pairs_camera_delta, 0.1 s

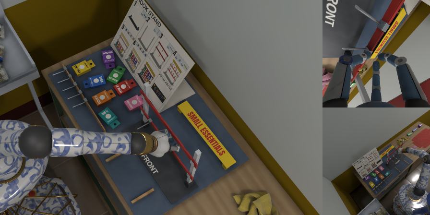R 38 137 1628, 49 8 87, 66 -68 -31, 18, tips 0 -22 147, 11 7 146, -13 7 146. Base. Camera 1674, 5 -48 -87

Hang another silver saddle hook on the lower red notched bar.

position x=-5 y=-2 z=-8 rotation rx=+0.9 ry=+1.4 rz=-0.7 grip=+3 thumb thumb_x=+0 thumb_y=+4 thumb_z=+0 index index_x=+4 index_y=+1 index_z=+0 middle middle_x=-3 middle_y=+1 middle_z=+1 | base forward=+0 left=+0 turn_left=+0.0
